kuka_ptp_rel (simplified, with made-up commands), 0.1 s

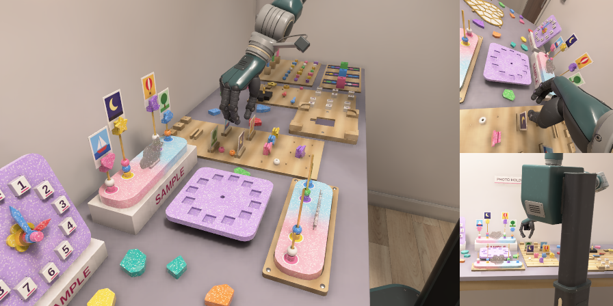R joints 92 76 -122 112 60 -26 27, 484 -268 949, 2 2 -100, 90 44 2, 22, tips 15 28 124, 23 65 125, 6 65 125, -10 40 66, -21 39 59. Torso joints 802. Base. Camera 669 381 1255, -20 -83 -52, -97 23 1

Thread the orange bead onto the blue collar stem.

PTP_REL {A1 -1.28, A2 -0.23, A3 1.25, A4 -2.66, A5 12.46, A6 0.96, A7 -15.84}
